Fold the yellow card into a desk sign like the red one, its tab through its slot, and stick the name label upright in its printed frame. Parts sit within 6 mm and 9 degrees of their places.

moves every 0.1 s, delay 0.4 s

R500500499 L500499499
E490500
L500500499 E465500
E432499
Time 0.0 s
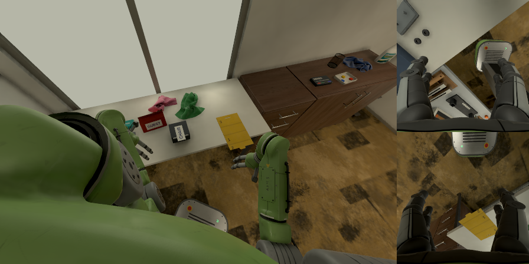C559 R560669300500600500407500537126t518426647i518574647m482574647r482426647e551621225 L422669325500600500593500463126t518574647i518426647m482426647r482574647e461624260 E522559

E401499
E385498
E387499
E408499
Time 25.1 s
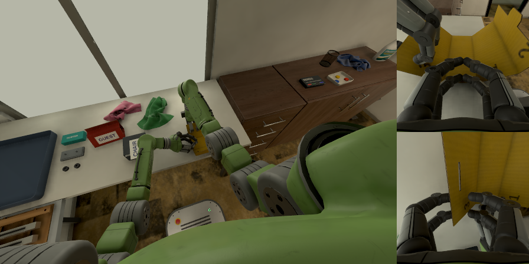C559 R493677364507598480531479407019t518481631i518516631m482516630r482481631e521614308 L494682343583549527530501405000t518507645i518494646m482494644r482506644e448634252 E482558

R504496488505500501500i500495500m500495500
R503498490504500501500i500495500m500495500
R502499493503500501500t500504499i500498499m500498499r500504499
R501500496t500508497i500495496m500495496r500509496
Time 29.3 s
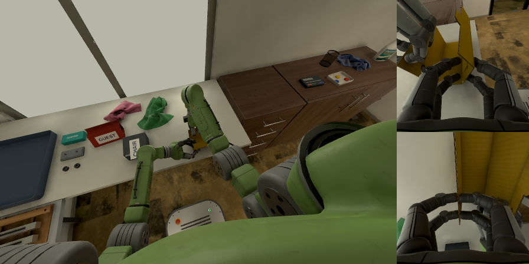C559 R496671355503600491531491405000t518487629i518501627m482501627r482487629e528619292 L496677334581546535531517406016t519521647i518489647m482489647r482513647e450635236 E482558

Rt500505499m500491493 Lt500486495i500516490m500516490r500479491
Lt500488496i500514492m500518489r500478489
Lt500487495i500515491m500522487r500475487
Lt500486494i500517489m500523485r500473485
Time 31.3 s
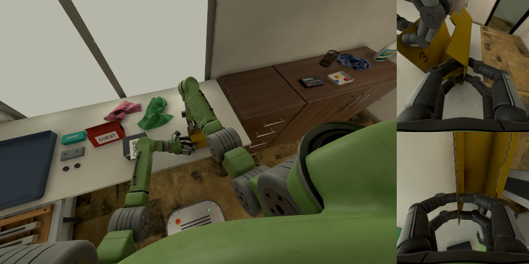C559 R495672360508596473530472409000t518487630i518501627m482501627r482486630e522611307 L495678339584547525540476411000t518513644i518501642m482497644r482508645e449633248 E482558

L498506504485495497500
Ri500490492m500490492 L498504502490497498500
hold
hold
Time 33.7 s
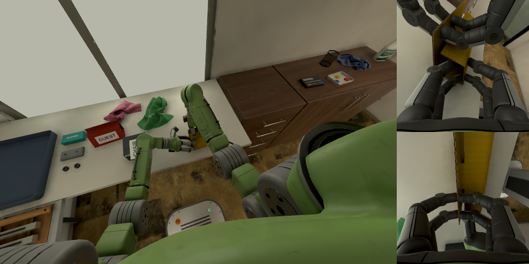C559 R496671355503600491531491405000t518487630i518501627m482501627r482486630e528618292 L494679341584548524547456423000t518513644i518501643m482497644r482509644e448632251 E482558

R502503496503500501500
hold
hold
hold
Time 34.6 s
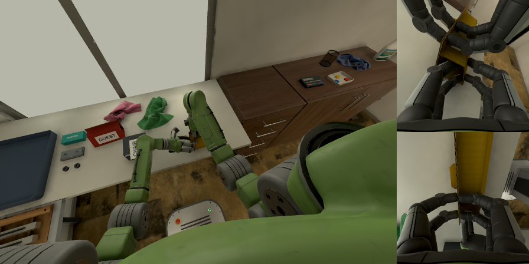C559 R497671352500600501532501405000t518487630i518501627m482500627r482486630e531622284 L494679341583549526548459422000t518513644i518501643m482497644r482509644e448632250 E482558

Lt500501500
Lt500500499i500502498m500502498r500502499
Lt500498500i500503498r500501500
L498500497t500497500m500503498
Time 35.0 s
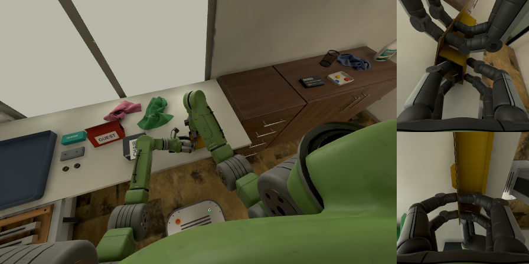C559 R497671353500600501532501405000t518487630i518501627m482501627r482487630e531622284 L494678340583549526548459423000t518514644i518497644m482494646r482510645e449632249 E482558

L493500496t500496500i500504498
L487500494m500504498
L481498493i500505497
L473493493
Rt500504499i500493494m500492493r500505499 L467487493i500506497m500499501
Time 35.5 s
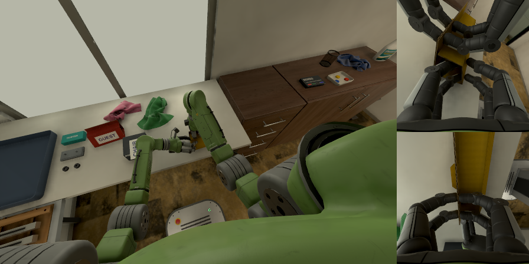C559 R497671353500600501532501405000t518487630i518501627m482501627r482487630e531622285 L494678340583549526548459422001t518513644i518496644m482493645r482511645e448632248 E482558

Rt500501500i500497498m500497498r500502500 L464478489t500504501i500494501m500491502r500506501
Rt500499500i500501500m500501500r500499500 L464471484t500506502i500485503m500486503r500507501
R501502499i500501500m500501500 L468471487499499498500t500507502i500484503m500487502r500507501
R501501499t500498500i500502500m500502500r500498500 L471475493497496496500
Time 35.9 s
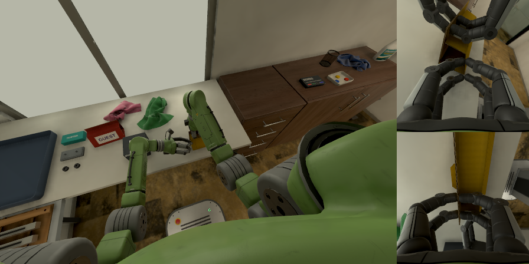C559 R497671353500600501532501405000t518487630i518501627m482501627r482487630e531622285 L486677338583549526548459422000t518511644i518498643m482496643r482511645e447632247 E482558

R501499500t500497500i500503500m500503500r500497500 L473478500495493493500t500503501i500493502m500496501r500503501
R500497500t500494501i500509501m500509501r500494500 L475480504493491491500m500498500r500502500
R500495499t500495500i500513502m500513502 L476482508491488488500
R500493499t500499500i500512503m500512503r500498500 L476484510490485486500t500501500i500499500m500499500
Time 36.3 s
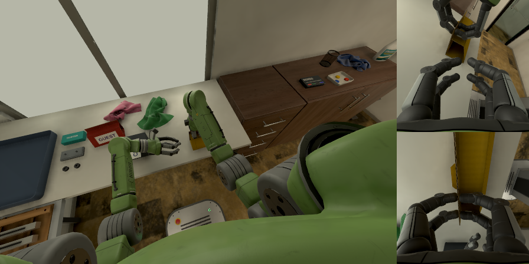C559 R497671353500600500532500405000t518486630i518502627m482501627r482485630e531622285 L471667332584548527549458423013t518516646i518487645m482485646r482517646e445629243 E482558

R501491499m500508503r500501501 L476486511489484485500
R501488499i500504502m500505502 L476488511488483484500
R500482499498500500500 L475491511488483484500
R501478499496500499500r500501500 L474494511489484485500
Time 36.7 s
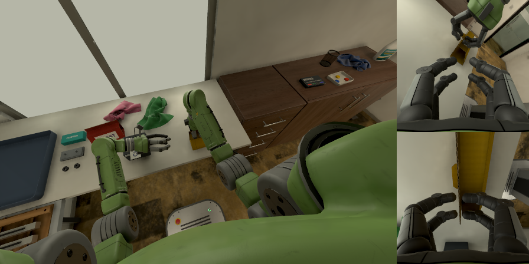C559 R497670353500600500532500405013t518481631i518509628m482509628r482481630e531622285 L460658334585540534552445435023t518519647i518481647m482481646r482520646e442626244 E482558

R504482501496500499500i500501500 L473496510490484486500
R508489501496500499500 L472498509490485486500
R516493502496500498500i500501500 L471498508490485486500
R524494504496500498500 L470498508489484486500
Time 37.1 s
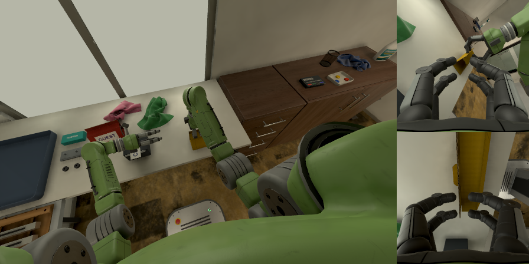C559 R497665353500600499532499405019t518482630i518517630m482517630r482481631e531619286 L449653340583527549549423459024t518520647i518480647m482480646r482520646e439625245 E482558

R532495507496500499500e508484506 L469498508489483486500e497504498
R539496508496500499500 L469499509489483485500e497505498
R546497509497500498500 L468499509489483485500
R551498511497500498500 L470499509489484486500
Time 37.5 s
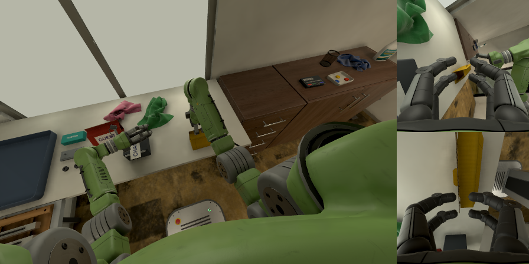C559 R501659353502600493532493405020t518482630i518518630m482518630r482482631e531613289 L436651344575519563538409482024t518520647i518480647m482480646r482520646e437625245 E482558

R558498513497500499500 L481499505493489491500
R559498513497500499500
R538499507 L500499499
R514499502
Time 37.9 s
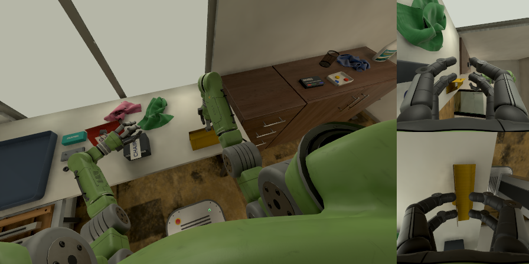C559 R517658357504599488531487406020t518482630i518518630m482518630r482482631e535608291 L422652349562515577518402505024t518520647i518480647m482480646r482520646e435627245 E482558

hold
hold
hold
hold
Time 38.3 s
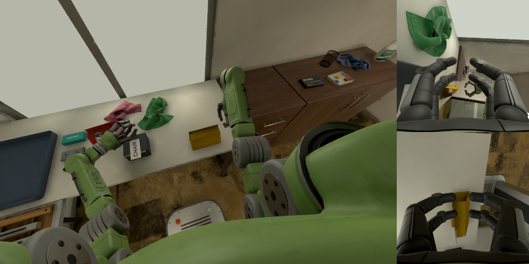C559 R538658361504598483531483407020t518482630i518518630m482518630r482482631e541605295 L416652350555516582509401513024t518520647i518480647m482480647r482520646e434626244 E482558

Rt500498503i500502503m500502503r500498502
Rt500488511i500514511m500514511r500487511
Rt500469517i500534517m500534517r500466517
Rt500457514i500543514m500543514r500457514
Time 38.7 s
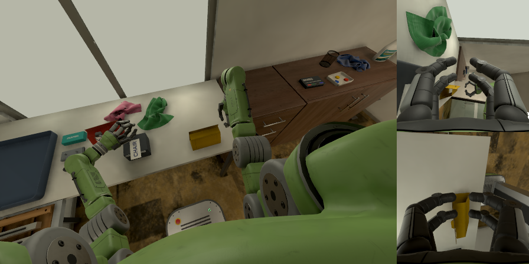C559 R538658362505599484531483407020t518482630i518518630m482518630r482482631e542605295 L417652350555515582509401513024t518520647i518480647m482480646r482520646e435626245 E482558

Rt500461506i500538506m500538506r500462506
Rt500475499i500526499m500526499r500474499
Rt500487498
hold
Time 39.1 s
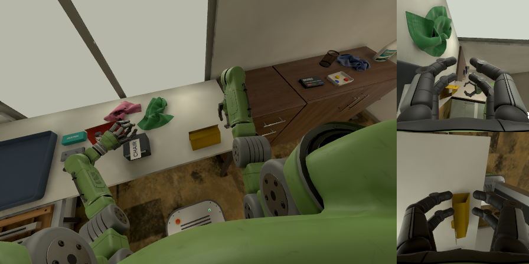C559 R538658362505599484531483407047t518469642i518532642m482532642r482469642e541605295 L416652350555516582509401513024t518520647i518480647m482480646r482520646e434626244 E482558

hold
hold
R500500500 B499500501
R500500502 B497499501
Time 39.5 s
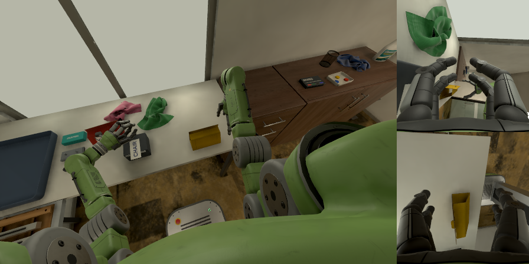C559 R538658362505599484531483407126t518428647i518572647m482572647r482428647e541605295 L417652350555516582509401513024t518520647i518480647m482480646r482520646e435626245 E482558

R500499503 B495499502
R501499503500501500500 B494499503
R501499504 B493499503
R500499505501501500500 B491499504
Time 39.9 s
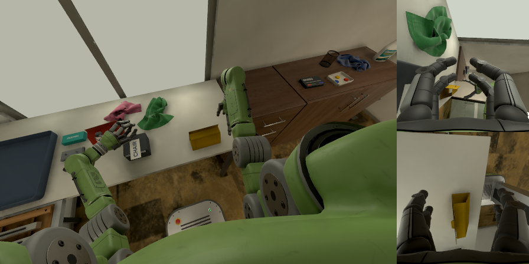C559 R538658362505599484531483407126t518426647i518574647m482574647r482427647e541605295 L417652350555516582509401513024t518520647i518480647m482480646r482520646e435626244 E482558

R500499507 B490499504
R501499508500501500500 B489498505
R501499508500501500500 B488498505
R501500509500501500500 B486498506
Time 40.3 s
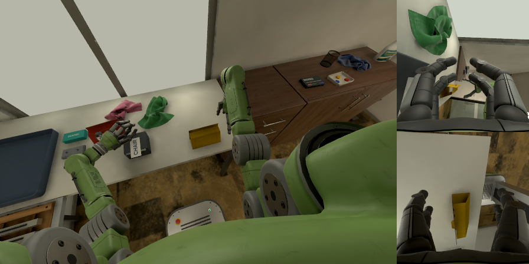C559 R538658364505598483530483406126t518426647i518574647m482574647r482427647e541605298 L417652350555516582509401513024t518520647i518480647m482480646r482520646e435626244 E482558

R501499510501502500500 B486498507
R501499510 B485497507
R501499511500501500500 B485497507
R501499512500501500500 B484497507
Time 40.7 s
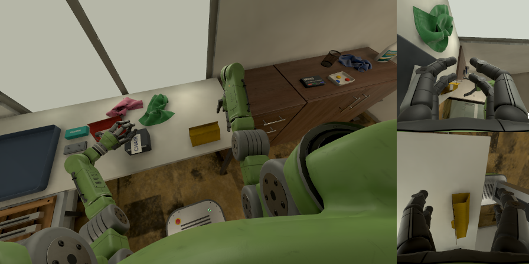C559 R538658367505598483529483406126t518426647i518574647m482574647r482427647e541604301 L417652350555516582509401513024t518520647i518480647m482480646r482520646e435626244 E482558

R501499512501502500500 B484498507
R501499512 B483498507
R500499512500501500500 B483497508
R500499512500502500500 B483497508
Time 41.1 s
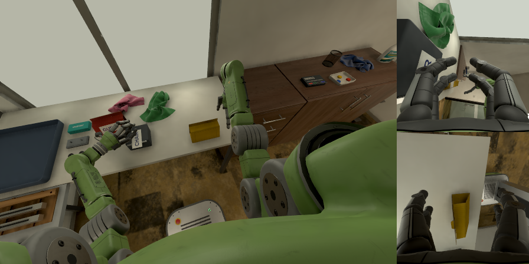C559 R539658372504598483527483405126t518426647i518574647m482574647r482427647e541603306 L417652350555516582509401513024t518520647i518480647m482480646r482520646e435626244 E482558

R501499511 B484497507
R502499511501501500500 B484498507
R501499511501501500500 B484497507
R501499511501502500500 B485498507
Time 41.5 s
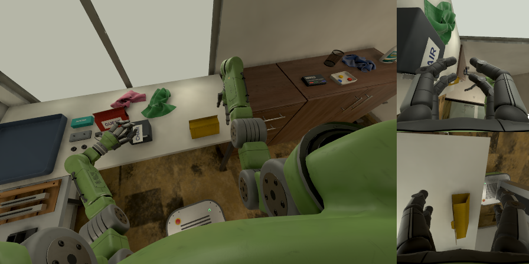C559 R539658378504598483525482405126t518426647i518574647m482574647r482427647e541602312 L417652350555516582509401513024t518520647i518480647m482480647r482520646e435626244 E482558

R501499510 B486498506
R501499509500501500500 B487498506
R500499508500501500500 B488498506
R501499508 B489498505
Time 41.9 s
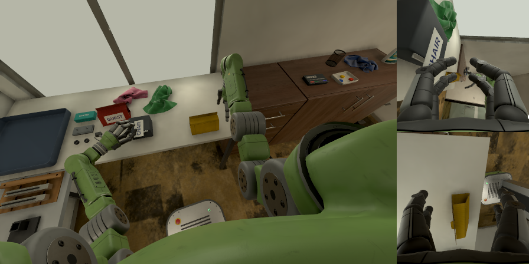C559 R539658383504598483523483404126t518426647i518574647m482574647r482427647e541600317 L417652350555516582509401513024t518520647i518480647m482480646r482520646e435626244 E482558

R501500507 B490498504
R501499506501501500500 B491498504
R501499504 B492499504
R501499503 B494499503
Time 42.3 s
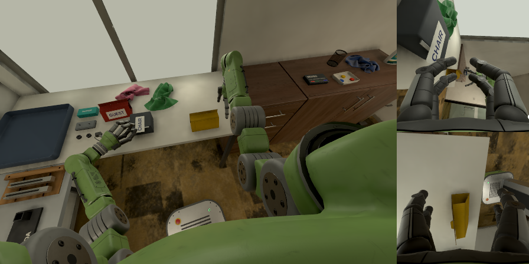C559 R539658388503598483521483404126t518426647i518574647m482574647r482427647e541599321 L417652350555516582509401513024t518520647i518480647m482480646r482520646e435626244 E482558

R500500502 B495499502
R500499502
B498500501
hold
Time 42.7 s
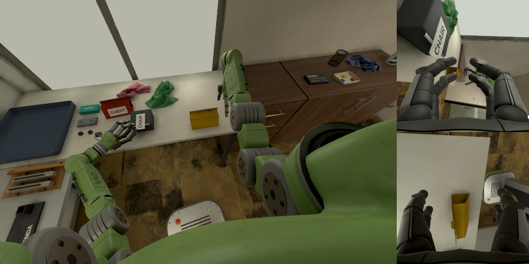C559 R539658391503599483520483403126t518426647i518574647m482574647r482427647e541598324 L416652350555516582509401513024t518520647i518480647m482480646r482520646e434626244 E482558

hold
hold
hold
Rt500504500i500497500m500497500r500503500 L498511499
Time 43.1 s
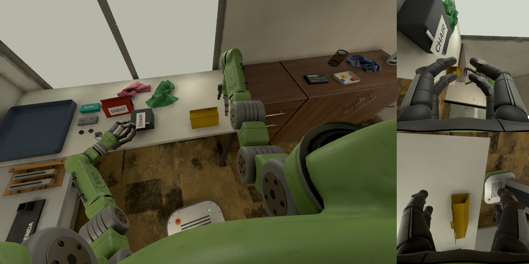C559 R540658392503599483520483403126t518426647i518574647m482574647r482427647e541597325 L416652350555516582509401513024t518520647i518480647m482480646r482520646e434626244 E482558

Rt500509500i500491500m500492500r500508500 L495523498500501500500
Rt500511500i500489500m500489500r500511500 L495527498
Rt500510499i500489499m500489499r500510499 L496524499
Rt500508499i500490499m500490499r500510499 L499522499
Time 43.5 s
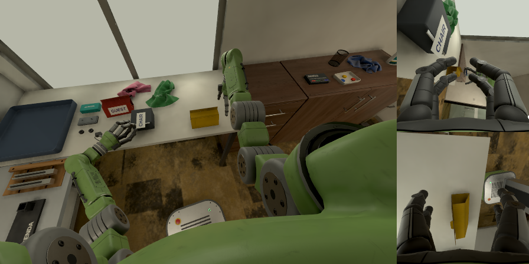C559 R540658392503599484520483403126t518426647i518574647m482573647r482427647e541597325 L416652350555516582509401513024t518520647i518480647m482480646r482520646e435626244 E482558

Rt500506500i500489500m500489500r500511500 L501519500
Rt500505500i500488500m500488500r500512500 L506516507
Rt500506500i500487500m500488500r500512500 L510512514t500497500i500503500m500503500r500498500
Rt500507500i500495500m500495500r500505500 L512508515t500495500i500505500m500505500r500496500
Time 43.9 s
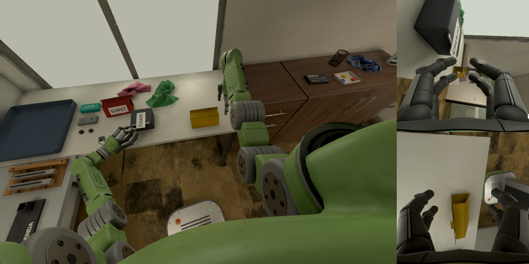C559 R540658392503599484520483403106t518439647i518560647m482560647r482439647e541597325 L415663350556515581509401513024t518520647i518480647m482480647r482520646e432628247 E482558

Rt500508500i500495500m500495500r500505500 L511502514t500495500i500505500r500496500
Rt500508500r500504500 L508500510t500495500i500505500m500505500r500496500
Rt500499500i500496500m500496500 L506499506500500500500t500495500i500505500m500505500r500496500
Rt500503500i500488499m500488499r500512499 L503499503t500495500i500505500m500505500r500496500
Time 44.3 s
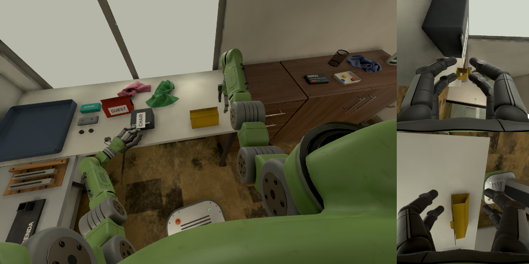C559 R540658392503599484520483403084t518446647i518546646m482547647r482453647e541597325 L418670354556515581509401513021t518519647i518481647m482481647r482519646e430629250 E482558

Rt500502500i500499500m500499500r500501500 Lt500495500i500505500m500505500r500496500
Rt500505500i500502500 L500499499t500495500i500505500m500505500r500495500
Lt500495500i500505500m500505500r500495500
Rr500497500 Lt500496500i500505500m500505500r500495500
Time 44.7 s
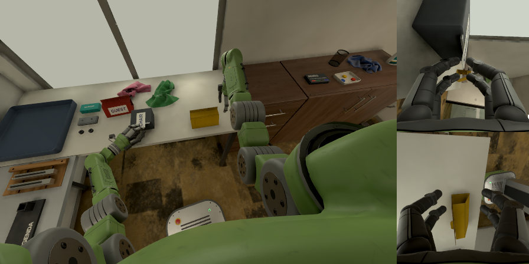C559 R540658392503599484520483403075t518452647i518543647m482543647r482457647e541597325 L421670358556515581509401513009t518512647i518487647m482487647r482515646e430629252 E482558

Lt500500499r500495500
Lt500499499i500502499m500501500r500497500
L500498499t500493497i500509496m500508496r500493497
L500496500t500487495i500515492m500515492r500486493
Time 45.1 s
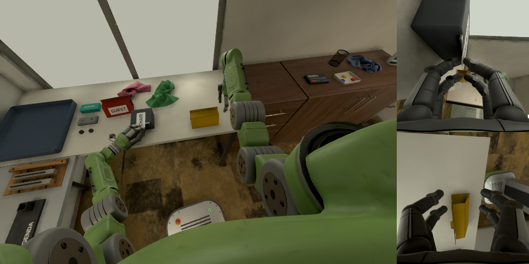C559 R540658392503599484520483403070t518457647i518542646m482542647r482458647e541597325 L421670358556515581509401513000t518507647i518492647m482493647r482509647e430629252 E482558

L500494500t500484493i500521489m500520489r500481490
L500491500t500486493r500482490
L500488500i500521489
L500485500
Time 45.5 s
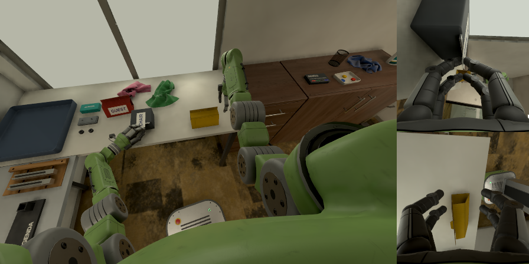C559 R540658392503599483520483403070t518457647i518543646m482543647r482457646e541597325 L421670358556516581509401513000t518507647i518493647m482495647r482507647e430629252 E482558

L500482500
L500479500
L500478500
L500485500
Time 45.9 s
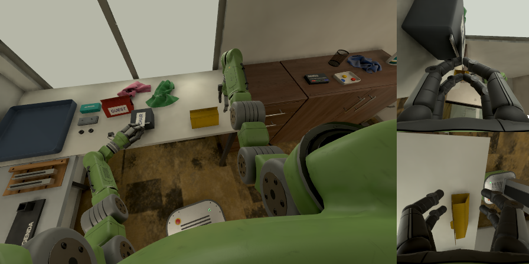C559 R540658392503599483520483403070t518457647i518543646m482543647r482457646e541597325 L421666359556516581509401513000t518505646i518494647m482496646r482506646e431629252 E482558

L500494499
hold
hold
hold
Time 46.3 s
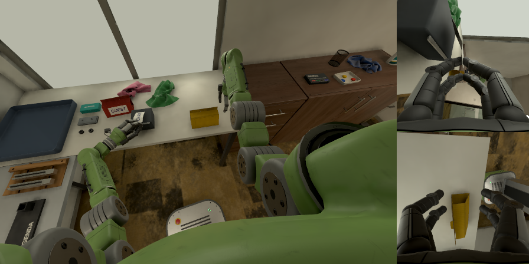C559 R540658392503599483520483403070t518457647i518543646m482543647r482457646e541597325 L421658359556516581509401513000t518505646i518494647m482496646r482506646e432627250 E482558

hold
R500498498
R500498497
hold
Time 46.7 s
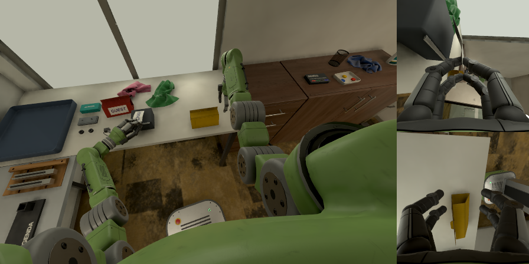C559 R540658392503599484520483403070t518457647i518543646m482543647r482457646e541597325 L421657359556516581509401513000t518505646i518494647m482496646r482506646e432627250 E482558

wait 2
L515500492501505505500
L530500486501509511500
L536500483501511513500
L536500484502512513500
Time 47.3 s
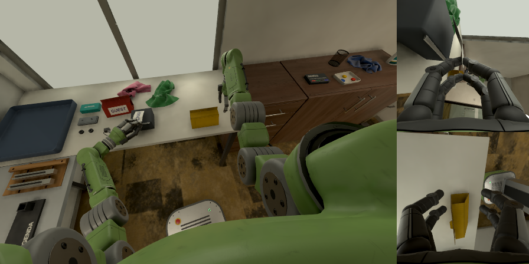C559 R540658391503599483520483403070t518457647i518543646m482543647r482457646e541597324 L420657359556515581509401513000t518505646i518494647m482496646r482506646e432627250 E482558

L535502485502512513500
L535503487502512513500
L534502489501512512500
R500499499 L534502490501512512500
